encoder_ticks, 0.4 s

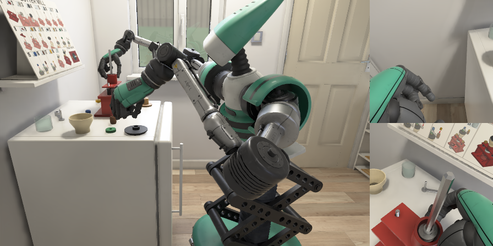R joints -7 104 42 81 126 -71 1, 559 -417 1021, -5 41 -91, 99 13 1, 38, tips 15 20 124, 24 73 125, 7 73 125, -10 43 56, -22 42 51. L joints 91 51 -44 125 67 -92 79, 519 98 991, 7 -42 -91, -99 -13 -1, 18, tips 15 -23 124, 15 -70 126, 7 -43 74, -10 -40 66, -22 -39 60. Torso joints 116. Base. Camera 539 794 1219, -25 -90 -35, -96 27 2
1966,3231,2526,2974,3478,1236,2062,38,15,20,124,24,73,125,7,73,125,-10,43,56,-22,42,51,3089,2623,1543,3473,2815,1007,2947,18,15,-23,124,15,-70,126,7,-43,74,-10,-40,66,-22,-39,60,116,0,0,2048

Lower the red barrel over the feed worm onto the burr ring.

1965,3227,2524,2978,3477,1239,2061,24,16,41,119,23,62,123,7,63,122,-10,43,55,-21,42,51,3089,2622,1543,3473,2815,1007,2947,19,15,-23,124,15,-69,126,6,-43,74,-10,-41,65,-21,-39,59,115,0,0,2048
